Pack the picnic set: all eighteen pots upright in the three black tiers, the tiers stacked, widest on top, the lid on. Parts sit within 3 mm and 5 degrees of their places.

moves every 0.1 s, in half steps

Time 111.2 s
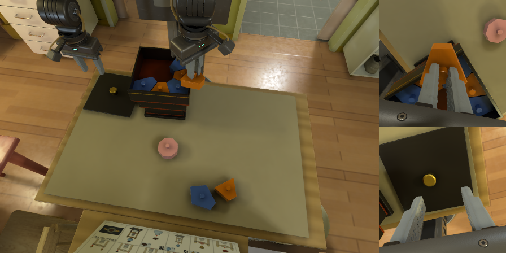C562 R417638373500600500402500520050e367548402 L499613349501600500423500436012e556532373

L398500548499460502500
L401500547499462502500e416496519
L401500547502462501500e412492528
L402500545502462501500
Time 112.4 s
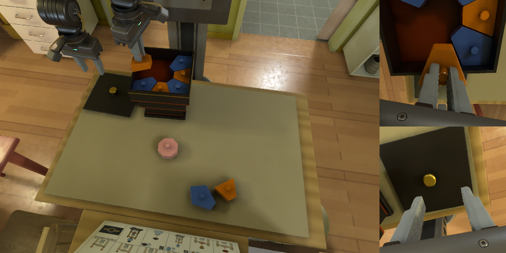C562 R417638373500600500402500520050e367548402 L462615366500600500465500406012e523535380

L500500500
hold
L502502501502498501500
L503510502503496499500
L505520503503494499500
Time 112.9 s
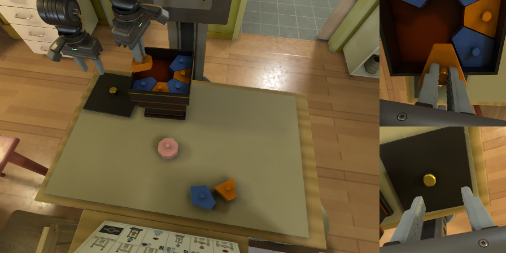C562 R417638373500600500402500520050e367548402 L462616366500600501466501406012e523536379

L503528502503494499500
L502532501
L502532501500498500500
L501530503500498500500
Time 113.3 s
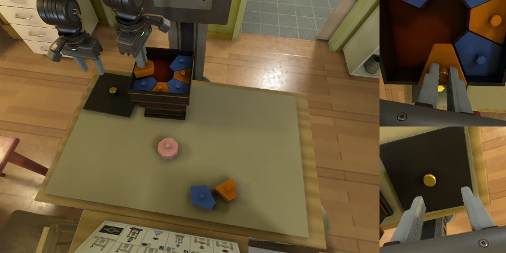C562 R417638373500600500402500520050e367548402 L462623367500600502469502405012e523540376

L499526502
L498524499
L499522497
L498520496
